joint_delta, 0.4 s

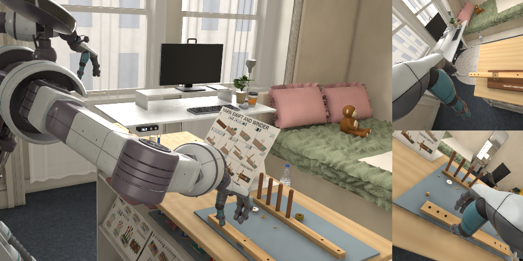R joints 89 85 -88 122 44 -48 58, 594 -426 63, 0 0 -100, 100 -3 0, 46, tips 21 25 153, 34 91 155, 9 91 154. L joints 71 119 -40 130 80 -67 61, 453 576 382, 0 0 -100, -82 -57 0, 119, tips 21 14 152, 30 -130 154, 6 -130 154. Torso joints 486. Base. Camera -233 -1396 755, 54 79 -29, 84 -54 7

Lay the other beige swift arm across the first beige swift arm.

R495499498496493505503501t500500500i500500500m500500500 L500500501500500499500500 B500500500
